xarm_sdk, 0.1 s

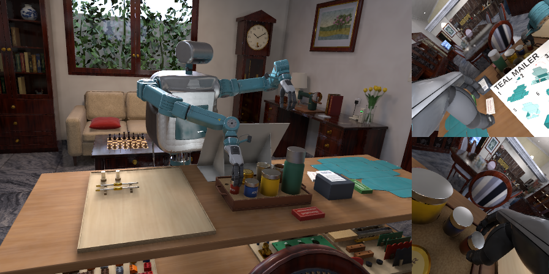R 675 -85 912, 2 -1 -100, 91 -42 2, 47, tips 15 16 124, 24 78 125, 6 77 125. L 468 360 1152, 0 -1 -100, -98 18 0, 51, tips 15 -14 125, 24 -80 125, 6 -79 125. Base. Camera 1514 -750 1391, -82 50 -28, 51 86 6
right.set_servo_cartesian([675.2, -84.9, 911.5, 178.6, 0.2, 64.9])
right.set_gripper_position(412)
right.move_thumb(15.0, 15.9, 124.4)
right.move_index(24.1, 77.6, 125.3)
right.move_middle(6.2, 77.2, 125.0)
left.set_servo_cartesian([468.5, 360.1, 1152.1, -179.8, -0.3, -100.3])
left.set_gripper_position(450)
left.move_thumb(15.0, -13.8, 124.6)
left.move_index(24.0, -79.7, 125.1)
left.move_middle(6.1, -79.3, 125.1)
base.move(0.0, 0.0, 0.0)

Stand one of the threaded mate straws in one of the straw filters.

right.set_servo_cartesian([675.3, -85.0, 917.1, 178.6, 0.2, 64.9])
right.set_gripper_position(406)
right.move_thumb(14.8, 16.2, 124.5)
right.move_index(24.2, 77.3, 125.3)
right.move_middle(6.2, 76.9, 125.0)
left.set_gripper_position(454)
left.move_index(23.6, -80.1, 125.6)
left.move_middle(5.9, -79.9, 125.0)
